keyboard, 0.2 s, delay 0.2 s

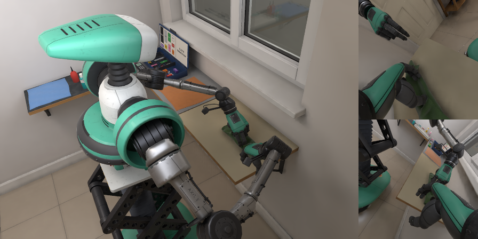R 187 867 707, 1 100 1, -42 0 91, 59, tips 15 10 124, 24 84 125, 7 84 125, -10 40 66, -21 39 59. L 172 925 922, 19 98 9, -33 -2 94, 49, tips 15 -15 124, 24 -79 125, 6 -79 125, -10 -40 66, -22 -39 60. Base. Camera 956, -7 65 76, 99 10 0

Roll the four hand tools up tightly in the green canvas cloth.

L> a1 r7
